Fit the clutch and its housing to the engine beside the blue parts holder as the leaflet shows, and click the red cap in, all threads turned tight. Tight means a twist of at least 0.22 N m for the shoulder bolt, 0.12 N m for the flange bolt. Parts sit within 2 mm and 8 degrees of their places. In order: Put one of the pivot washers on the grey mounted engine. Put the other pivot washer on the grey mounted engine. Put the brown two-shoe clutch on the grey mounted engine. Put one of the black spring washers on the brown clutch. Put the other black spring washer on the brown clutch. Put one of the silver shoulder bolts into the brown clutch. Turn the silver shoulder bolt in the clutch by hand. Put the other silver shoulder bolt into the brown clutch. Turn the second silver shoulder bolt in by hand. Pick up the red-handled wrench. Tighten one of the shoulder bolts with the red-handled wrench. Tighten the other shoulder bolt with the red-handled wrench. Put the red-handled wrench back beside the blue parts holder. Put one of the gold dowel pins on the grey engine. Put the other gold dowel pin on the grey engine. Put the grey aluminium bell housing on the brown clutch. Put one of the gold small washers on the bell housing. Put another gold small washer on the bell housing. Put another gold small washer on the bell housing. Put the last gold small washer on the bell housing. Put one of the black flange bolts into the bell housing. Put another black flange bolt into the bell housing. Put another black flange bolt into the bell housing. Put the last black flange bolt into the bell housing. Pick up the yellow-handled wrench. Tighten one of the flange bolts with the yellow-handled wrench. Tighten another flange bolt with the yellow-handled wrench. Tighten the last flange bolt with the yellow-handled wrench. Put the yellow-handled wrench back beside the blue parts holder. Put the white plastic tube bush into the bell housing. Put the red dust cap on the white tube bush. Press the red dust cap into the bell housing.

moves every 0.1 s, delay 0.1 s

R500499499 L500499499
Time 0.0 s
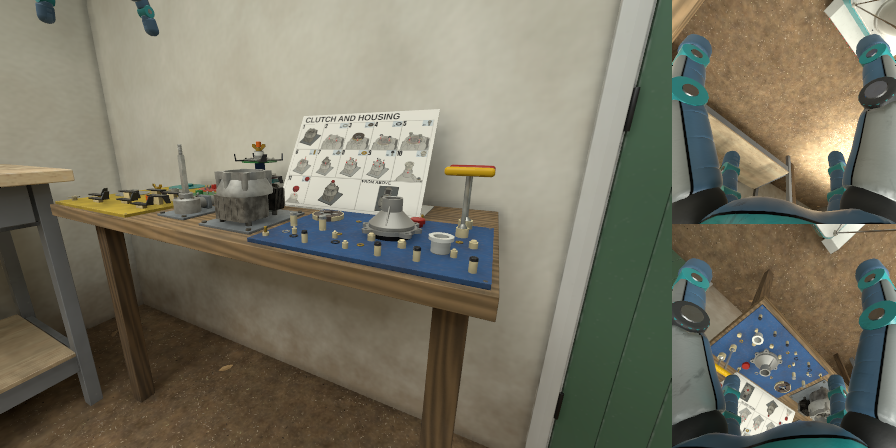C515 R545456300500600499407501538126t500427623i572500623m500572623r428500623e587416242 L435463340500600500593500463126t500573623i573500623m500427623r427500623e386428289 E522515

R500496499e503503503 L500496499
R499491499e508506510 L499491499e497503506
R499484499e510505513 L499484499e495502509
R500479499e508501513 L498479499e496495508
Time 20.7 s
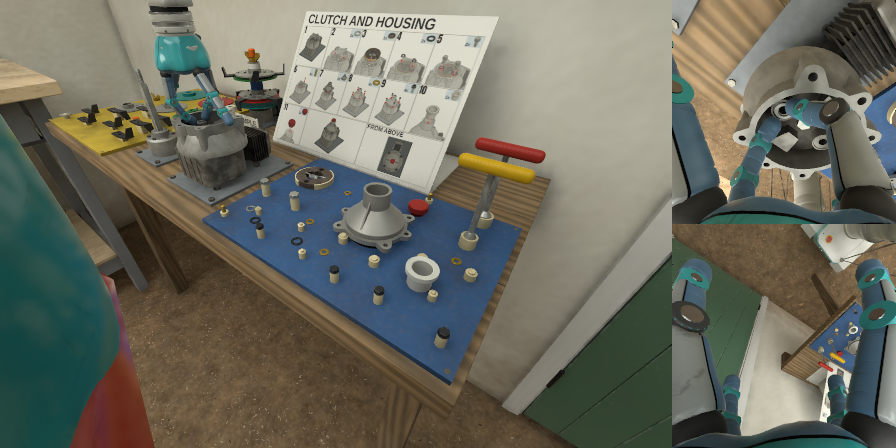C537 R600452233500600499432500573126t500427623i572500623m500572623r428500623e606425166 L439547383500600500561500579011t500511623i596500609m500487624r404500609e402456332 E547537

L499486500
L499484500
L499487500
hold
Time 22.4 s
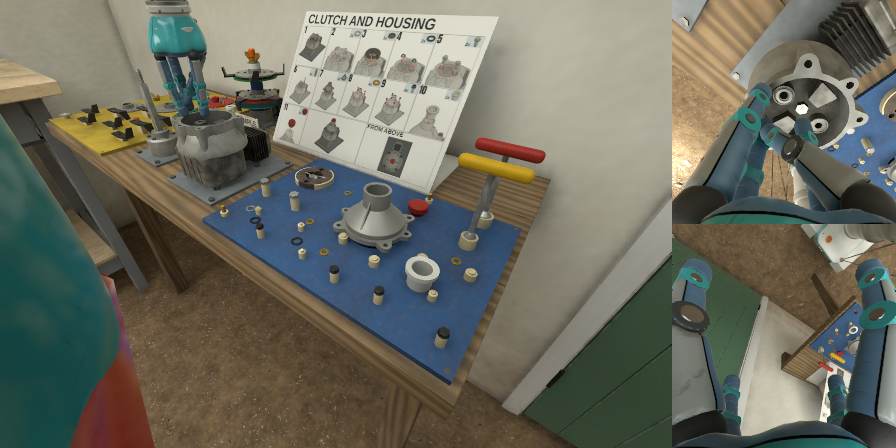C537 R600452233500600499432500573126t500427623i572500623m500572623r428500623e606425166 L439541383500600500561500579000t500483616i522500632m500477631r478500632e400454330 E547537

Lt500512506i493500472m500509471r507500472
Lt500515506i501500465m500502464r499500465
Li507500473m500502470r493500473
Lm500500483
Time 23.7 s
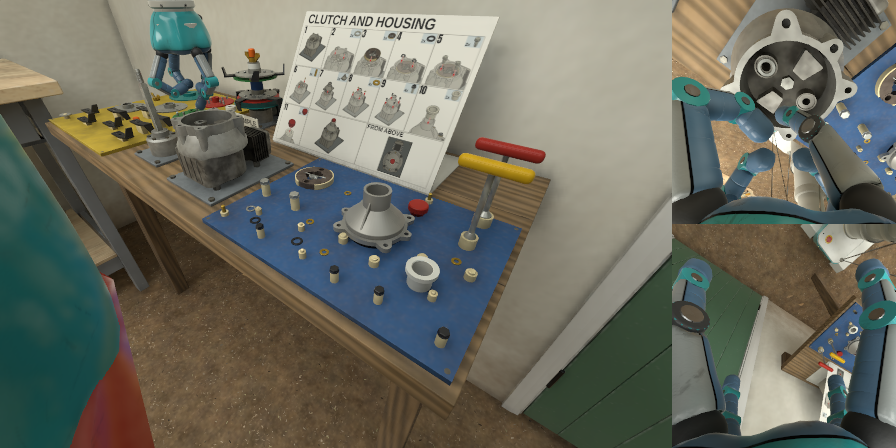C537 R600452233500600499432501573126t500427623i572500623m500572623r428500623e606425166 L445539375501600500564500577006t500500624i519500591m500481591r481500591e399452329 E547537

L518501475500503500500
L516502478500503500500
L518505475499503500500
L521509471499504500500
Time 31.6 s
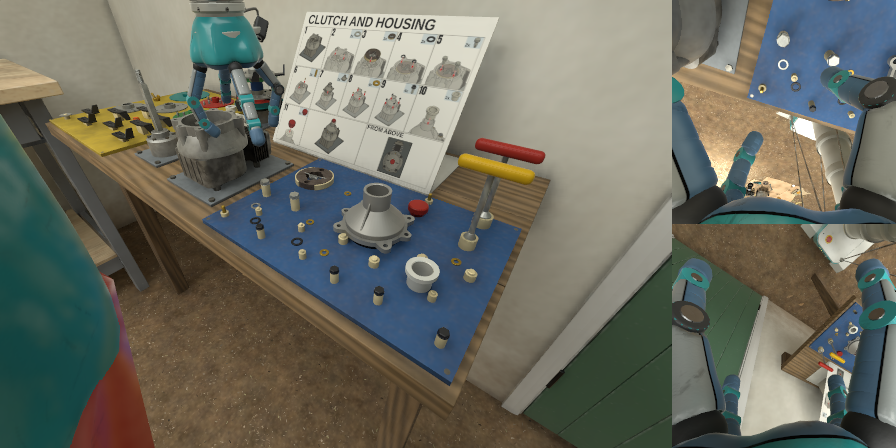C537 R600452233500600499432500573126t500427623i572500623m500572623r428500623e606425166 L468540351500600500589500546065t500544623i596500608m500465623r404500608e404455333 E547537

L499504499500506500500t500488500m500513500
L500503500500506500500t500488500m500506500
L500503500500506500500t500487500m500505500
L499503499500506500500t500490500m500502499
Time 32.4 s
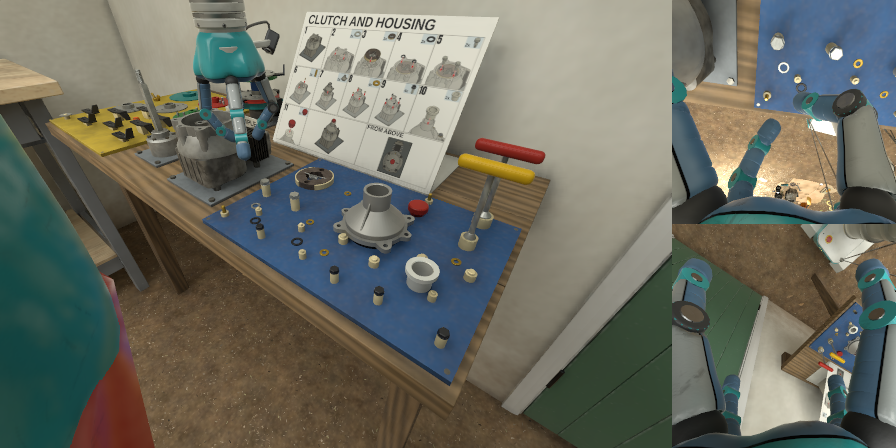C537 R600452233500600499432500573126t500427623i572500623m500572623r428500623e606425166 L467544351500600500596500528018t500519622i596500609m500488621r404500609e405456334 E547537

L500507500500512500500t500500501i499500500m500499500r501500500
L499507500500512500500t500507505i502500498m500487507r498500498
L499507499500512500500i506500495m500484508r494500495
L499508499500511500500t500504502e505501503
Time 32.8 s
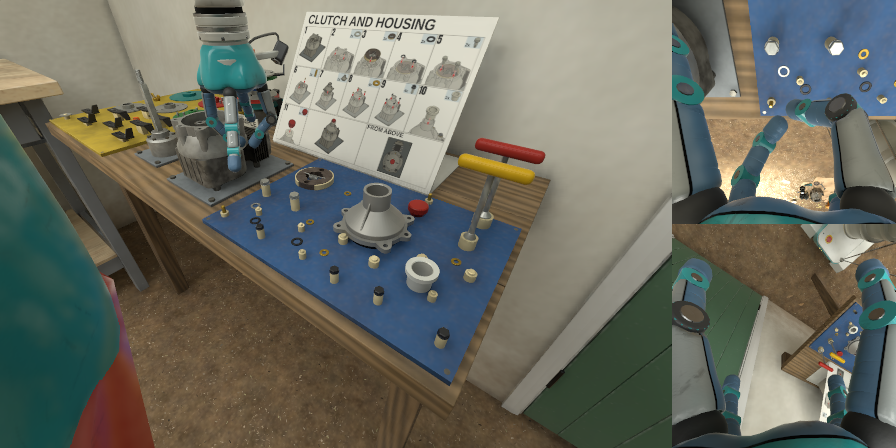C537 R600452233500600499432500573126t500427623i572500623m500572623r428500623e606425166 L468547351500600500599500511010t500514621i591500613m500491619r409500613e406457335 E547537

L500509500500509500500i503500497r497500497
L500510500501507500500i502500498r498500498
L499513499
L499513499
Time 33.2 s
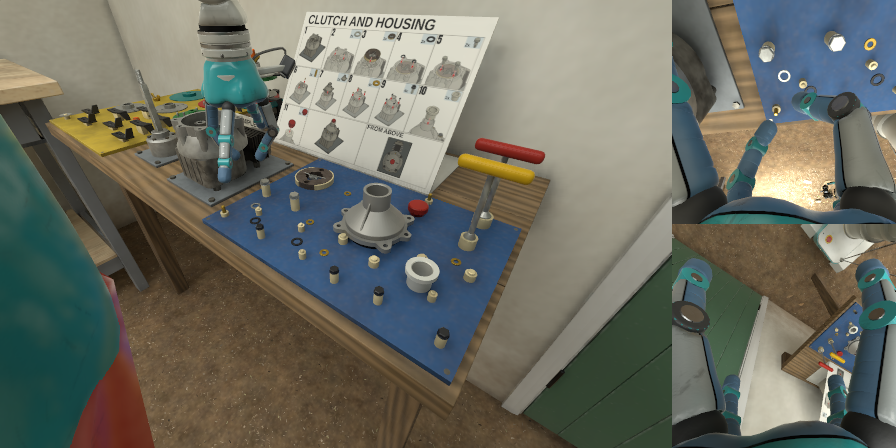C537 R600452233500600499432500573126t500427623i572500623m500572623r428500623e606425166 L468551351500600500600500497023t500518623i595500610m500482623r405500610e407458336 E547537

L500513500
L500512500
L499511500
L500508499
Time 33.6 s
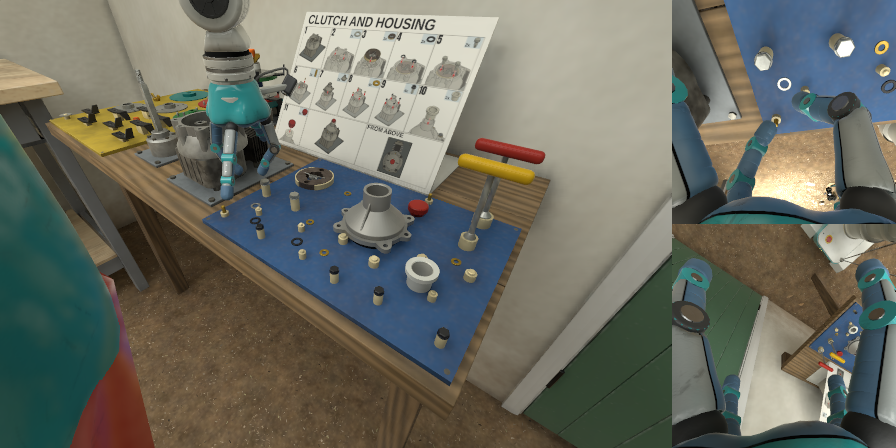C537 R600452233500600499432500573126t500427623i572500623m500572623r428500623e606425166 L468558351500600500600500496023t500518623i596500609m500482623r404500609e409461338 E547537

L500506499
L499504500
L499503500
L500502499
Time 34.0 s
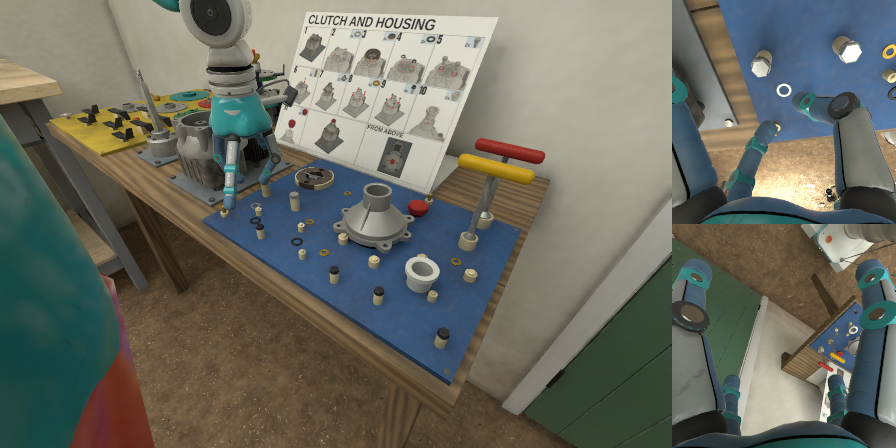C537 R600452233500600499432500573126t500427623i572500623m500572623r428500623e606425166 L468561351500600500600500496023t500518623i596500609m500482623r404500609e410463339 E547537

L500501499
hold
hold
hold
L499505500
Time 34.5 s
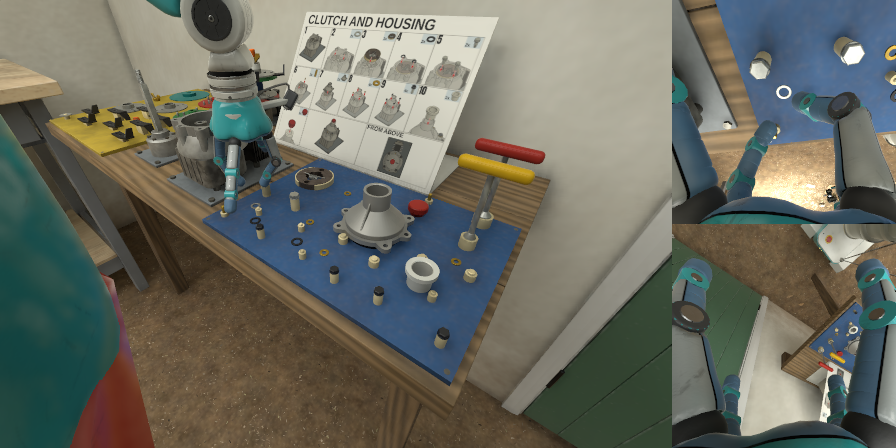C537 R600452233500600499432500573126t500427623i572500623m500572623r428500623e606425166 L468562351500600500600500496023t500518623i596500609m500482623r404500609e411464339 E547537

L499511499
L499517499
L499520499
L499516499
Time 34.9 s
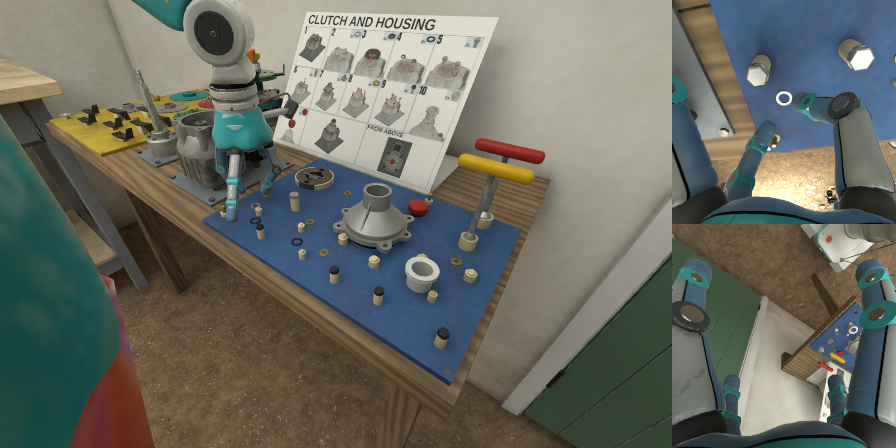C537 R600452233500600499432500573126t500427623i572500623m500572623r428500623e606425166 L467567351500600500600500496023t500518623i596500609m500482623r404500609e412466340 E547537

L499509499
L500503500
hold
hold
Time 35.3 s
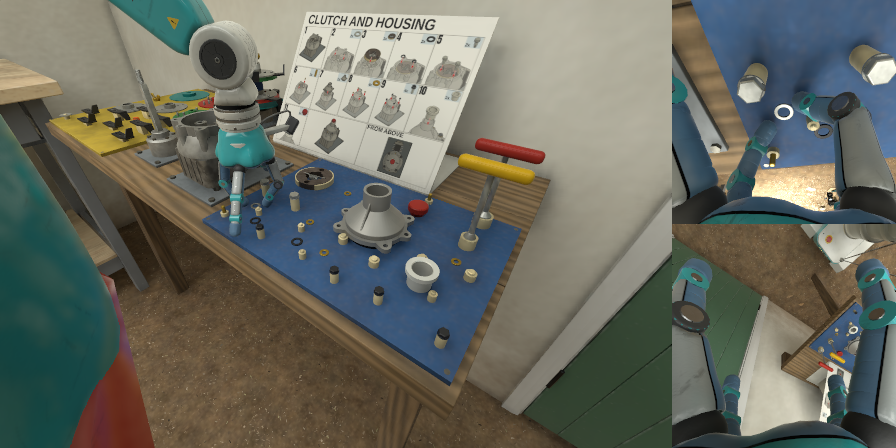C537 R600452233500600499432500573126t500427623i572500623m500572623r428500623e606425166 L467572351500600500600500496023t500518623i596500609m500482623r404500609e414469341 E547537

L499500499
Lt500501500
L499500500
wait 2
Lt500496500m500504500
hold
Lt500495500m500504500
Lt500496500m500505500
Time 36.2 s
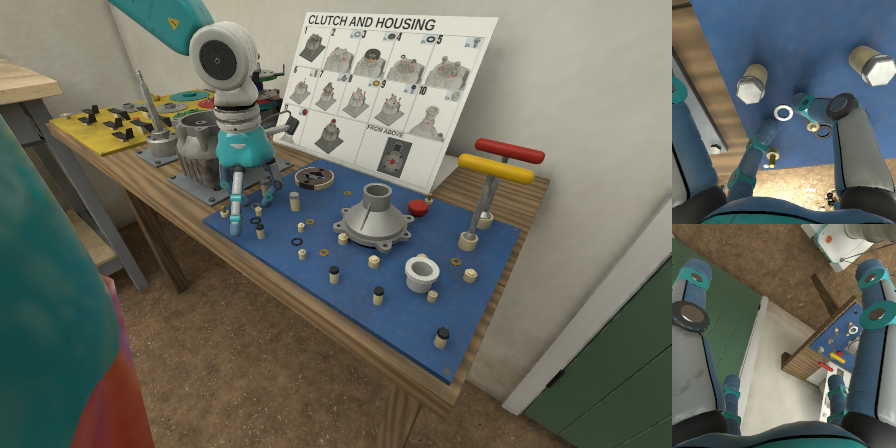C537 R600452233500600499432500573126t500427623i572500623m500572623r428500623e606425166 L467572351500600500600500496018t500515623i596500609m500484623r404500609e414469341 E547537

Lt500496500
Lt500496500m500505500
Lt500496500m500505500
Lt500496500m500505500
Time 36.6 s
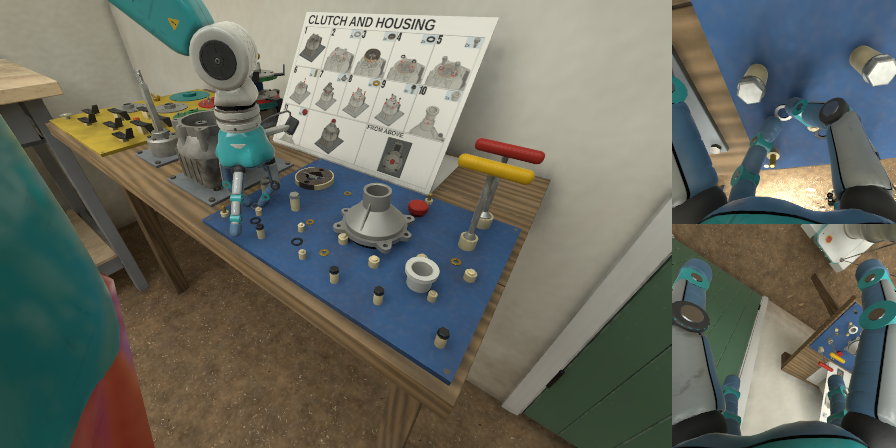C537 R600452233500600499432500573126t500427623i572500623m500572623r428500623e606425166 L467572351500600500600500496008t500510623i596500609m500489623r404500609e414469341 E547537

Lt500495500m500505500
Lt500497500m500506500
L500501499t500499499m500503499
Lt500496497i498500502m500507496r502500502
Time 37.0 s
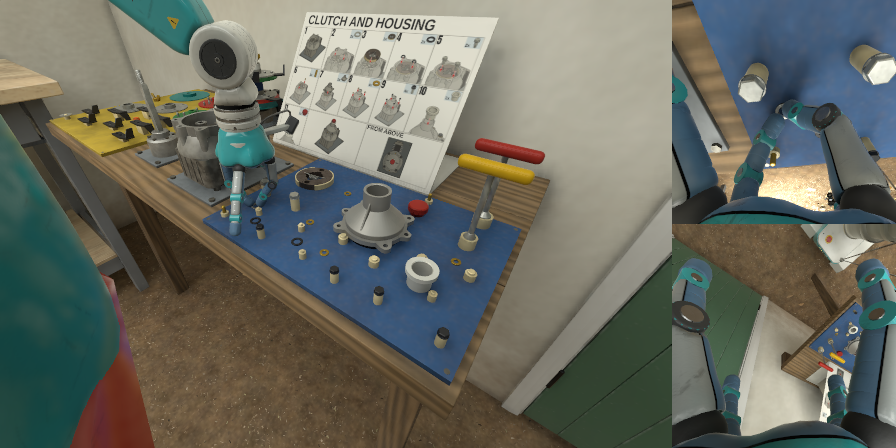C537 R600452233500600499432500573126t500427623i572500623m500572623r428500623e606425166 L467571351500600500600500496002t500508624i596500609m500492624r404500609e414469341 E547537

Lt500495497i495500504r505500504
hold
Li495500504m500507496r505500504
Li495500504r505500504
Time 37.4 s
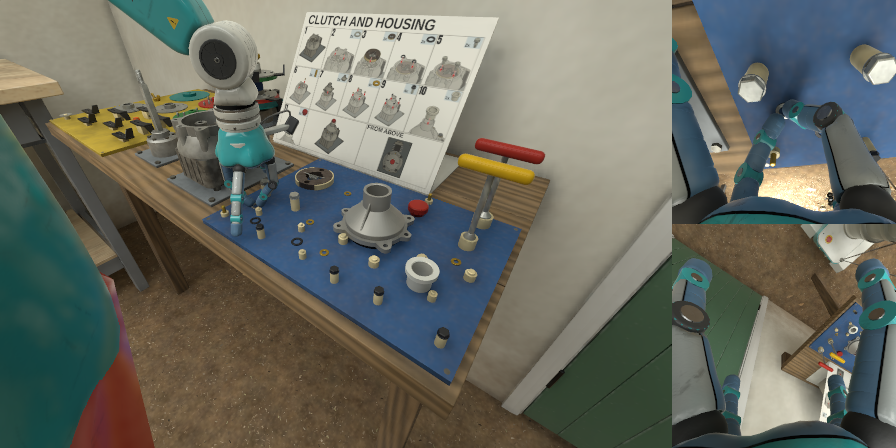C537 R600452233500600499432500573126t500427623i572500623m500572623r428500623e606425166 L467572351500600500600500496003t500508623i591500612m500492624r409500612e414469341 E547537

Li495500504r505500504
L500497499
L500491499i499500501r501500501
L500478500
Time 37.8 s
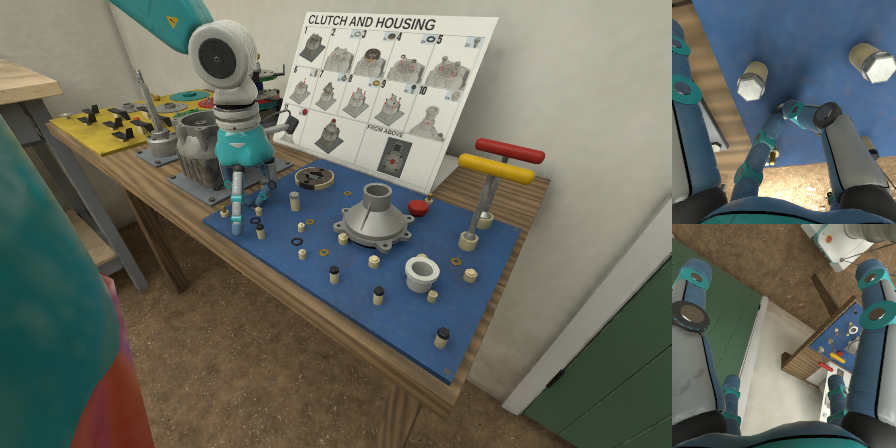C537 R600452233500600499432500573126t500427623i572500623m500572623r428500623e606425166 L467571350500600500600500496003t500508623i587500616m500492624r413500616e413469341 E547537

L499465501i501500499r499500499
L497454503i502500498r498500498
L495445506
L491446511499492500500
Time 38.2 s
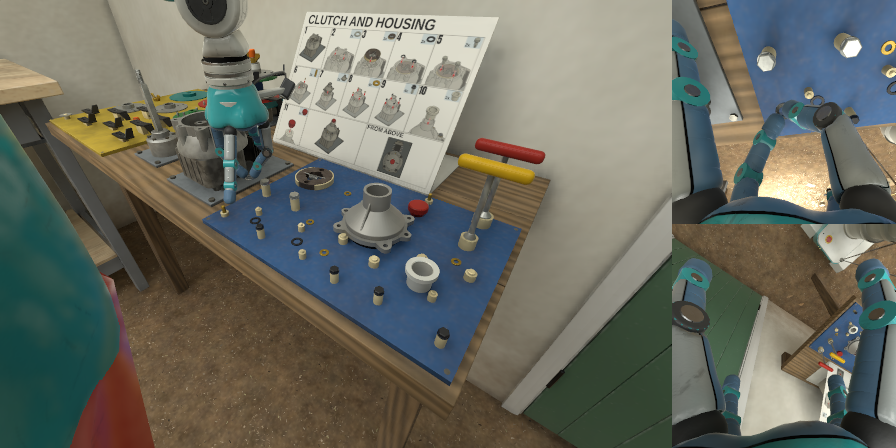C537 R600452233500600499432500573126t500427623i572500623m500572623r428500623e606425166 L466555352500600500600500496003t500508623i586500617m500492624r414500617e409462338 E547537

L487456516499478500500
L484470520500471500500
L484484522500472500500
L484494521500475500500
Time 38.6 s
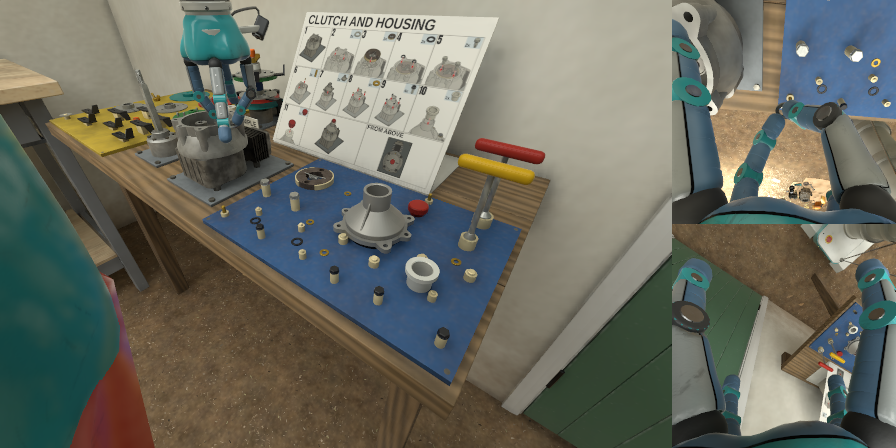C537 R600452233500600499432500573126t500427623i572500623m500572623r428500623e606425166 L461539359500600500596500527003t500508623i586500617m500492624r414500617e402454331 E547537

L485499519500478500500
L484502520500476500500
L481504524501472500500
L482504523501474500500
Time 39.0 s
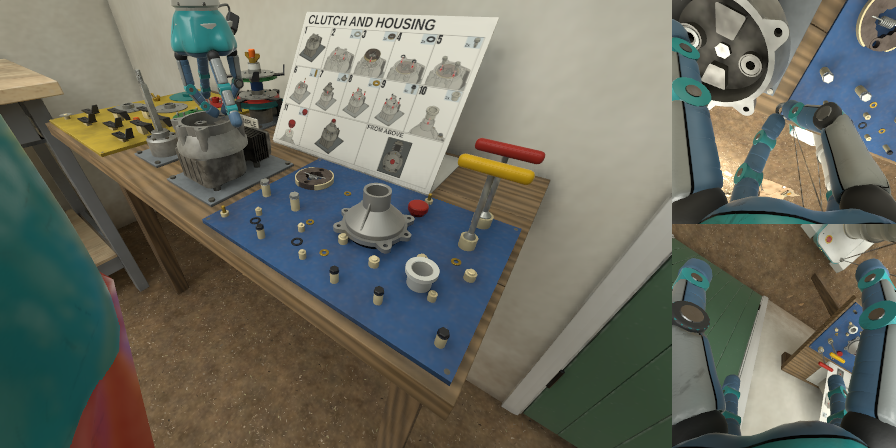C537 R600452233500600499432500573126t500427623i572500623m500572623r428500623e606425166 L454539368500600500580500560003t500508623i586500617m500492624r414500617e401453330 E547537

L486503517500481500500
L492501510500489500500
L496500505501494500500
L498499502501497500500
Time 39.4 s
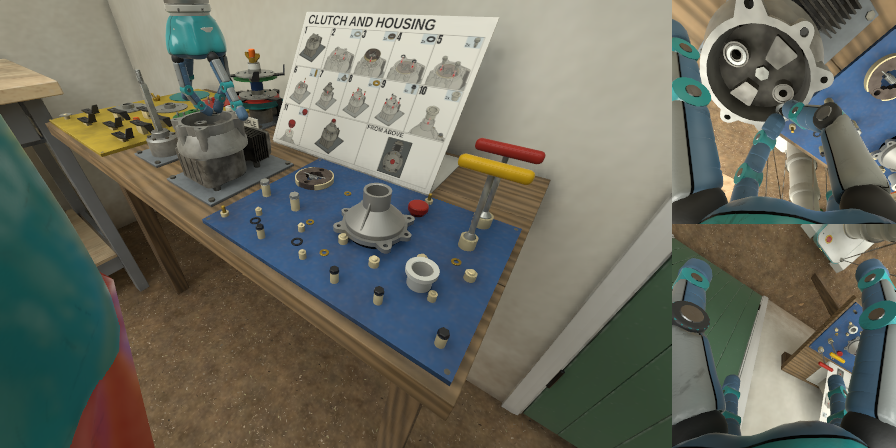C537 R600452233500600499432500573126t500427623i572500623m500572623r428500623e606425166 L449541375500600500563500578003t500508623i586500617m500492624r414500617e401454331 E547537

L498499500500499500500
hold
hold
hold
L500504499
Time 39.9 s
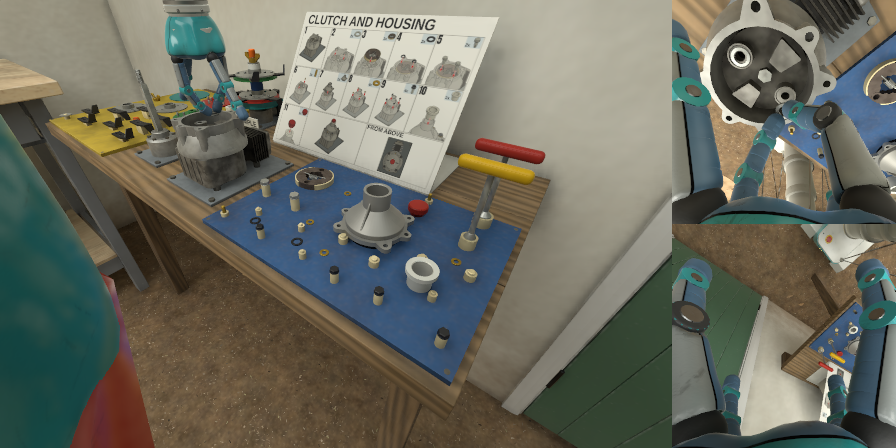C537 R600452233500600499432500573126t500427623i572500623m500572623r428500623e606425166 L449541375500600500561500579003t500508623i586500617m500492624r414500617e401454331 E547537

L500510498
L499512499
L499510500
L499507499
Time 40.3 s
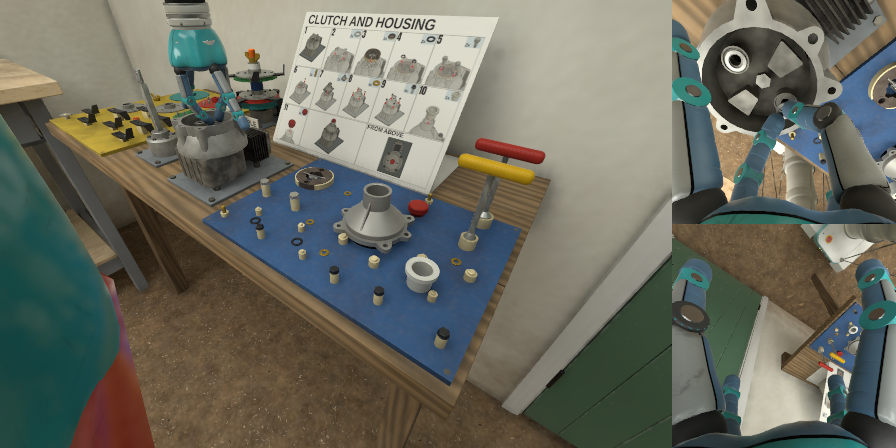C537 R600452233500600499432500573126t500427623i572500623m500572623r428500623e606425166 L449545375500600500561500579003t500508623i586500617m500492624r414500617e402455332 E547537

L500506499
hold
hold
hold
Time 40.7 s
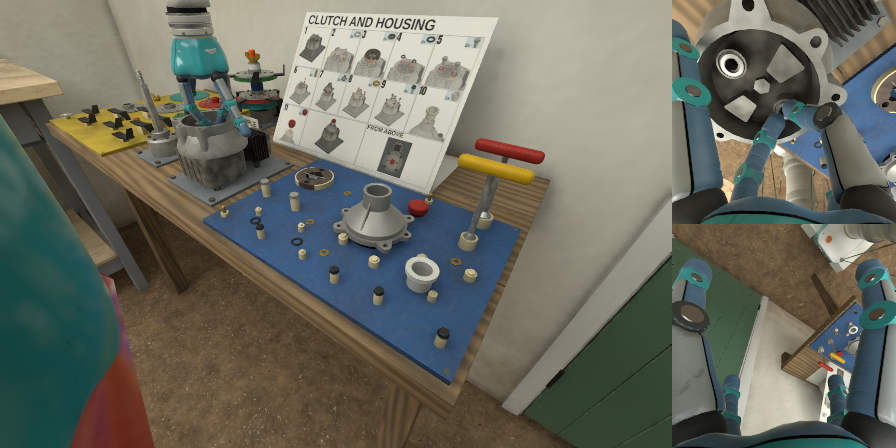C537 R600452233500600499432500573126t500427623i572500623m500572623r428500623e606425166 L449547375500600500561500579003t500508624i586500617m500492623r414500617e402456332 E547537

Lt500496498i505500497m500506497r495500497
Lt500499498i506500496m500502498r494500496
Lt500502499i509500492m500498499r491500492
Lt500503500m500497500
Li506500495m500496501r494500495
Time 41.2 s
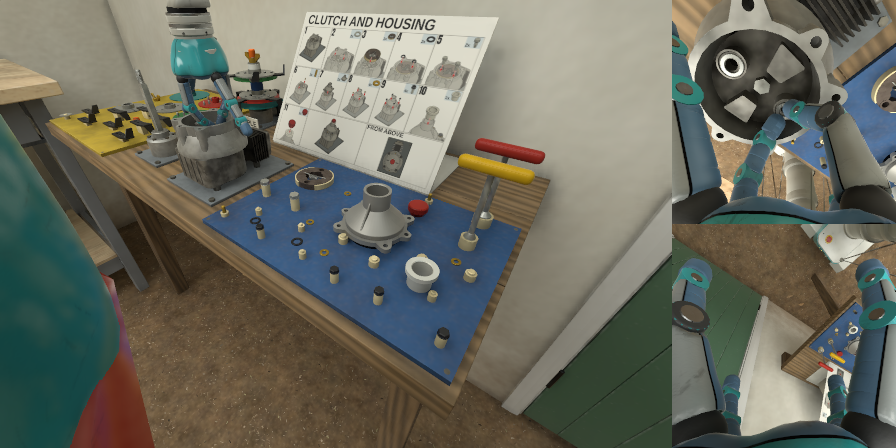C537 R600452233500600499432500573126t500427623i572500623m500572623r428500623e606425166 L449547375500600500561500579003t500509623i591500613m500492622r409500613e402456332 E547537

Lt500503500i506500495r494500495
Lt500503501i503500497m500496502r497500497
Lt500503501i502500498m500497501r498500498
Lm500499500
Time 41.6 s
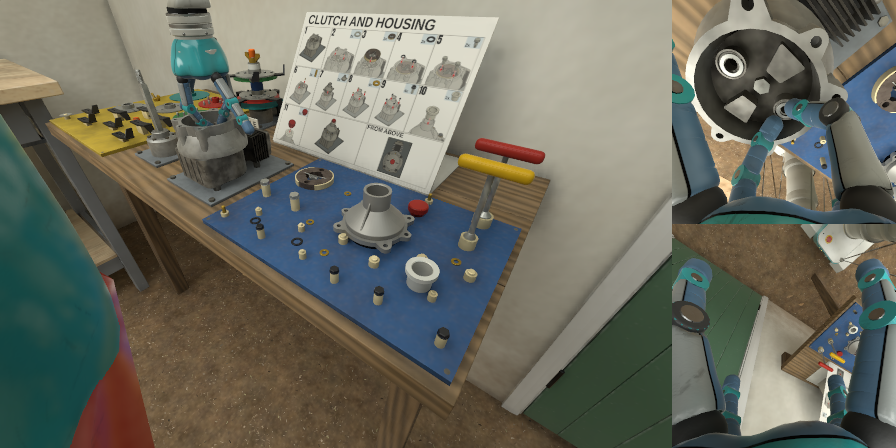C537 R600452233500600499432500573126t500427623i572500623m500572623r428500623e606425166 L449547375500600500561500579008t500510622i595500609m500489623r405500609e402456332 E547537

Lm500501499
Lm500501500
L499498500t500512501m500492500
L499494500t500523500m500483500
L500491500t500527499m500476500
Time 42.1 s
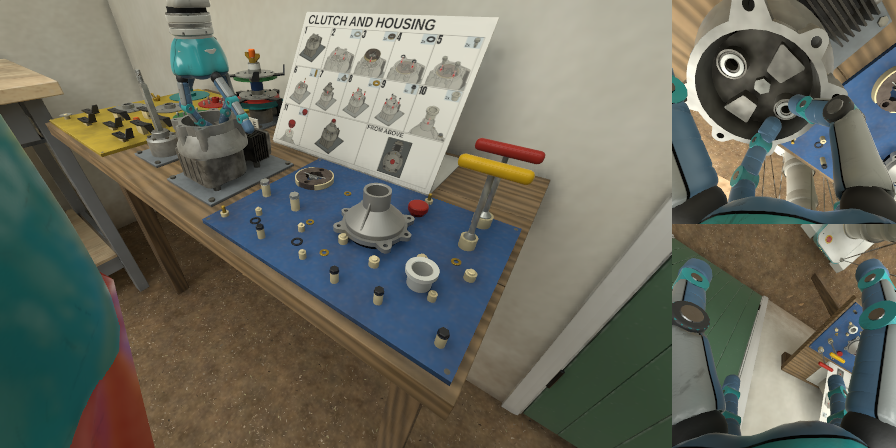C537 R600452233500600499432500573126t500427623i572500623m500572623r428500623e606425166 L449547375500600500561500579019t500518624i596500609m500485623r404500609e402456332 E547537

L500490499t500524499m500472500
L502488499t500522500m500472500
L504485499500499500500t500521501m500472500
L508481499t500507500m500487499
